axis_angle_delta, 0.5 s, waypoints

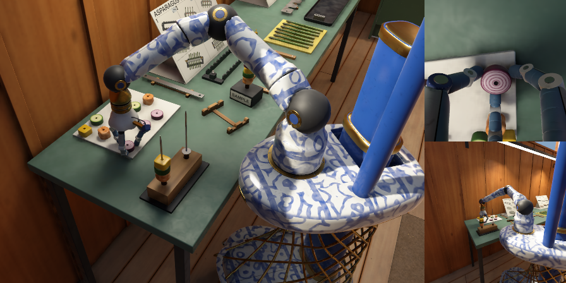R 512 -259 825, 0 -1 -100, 98 19 0, 41, tips 0 -28 147, 26 15 147, -24 14 147. Base. Camera 518 672 1676, -22 -70 -68, -96 27 3

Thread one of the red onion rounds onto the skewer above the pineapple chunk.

position: 0.0 0.0 0.0; gripper: 2.3; thumb: 0.0 1.1 -0.5; index: -1.4 -0.7 -0.5; middle: 1.2 -0.7 -0.5
base: 0.0 0.0 0.0
